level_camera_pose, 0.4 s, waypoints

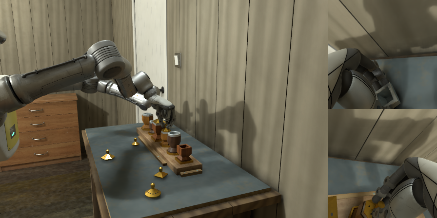R 8 330 1180, 3 100 0, 94 -3 -33, 8, tips 16 34 134, 26 57 136, 7 59 136, -11 47 60. L -1 425 1506, 0 100 0, -49 0 -87, 35, tips 14 -23 134, 26 -74 135, 7 -74 135, -11 -43 65. Base. Camera 1295, 0 21 98, 100 1 0
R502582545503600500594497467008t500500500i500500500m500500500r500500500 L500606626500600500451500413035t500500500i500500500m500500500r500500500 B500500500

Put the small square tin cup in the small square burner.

R502577544502600500594498466019t499494500i500510501m500508499r500499502 L500600626500600500451500413020t501491499i500504499m499504499r500498496
